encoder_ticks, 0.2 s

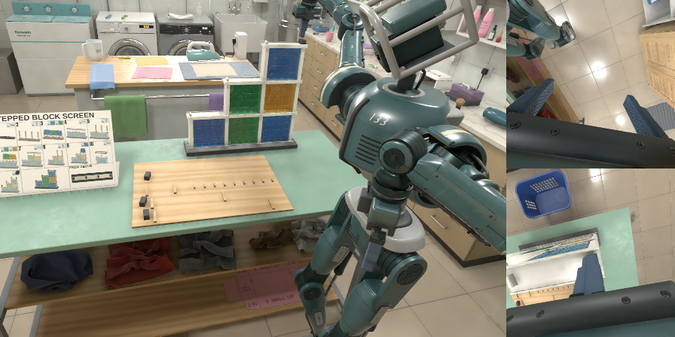R joints 41 129 -47 40 -74 102 13, 0 -787 537, 1 -18 -98, -100 -3 -1, 0. L joints 124 89 -94 144 -65 106 -156, 238 303 373, 0 -1 -100, 57 82 -1, 110. Torso joints 481. Base. Camera 623 739 855, -24 -81 -53, -97 24 7
2514,3514,1515,2501,1206,3209,2201,0,3453,3055,974,3682,1307,3252,275,110,481,0,0,2048

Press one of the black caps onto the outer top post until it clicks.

2526,3516,1506,2515,1204,3204,2208,0,3454,3056,975,3683,1307,3252,275,110,481,0,0,2048
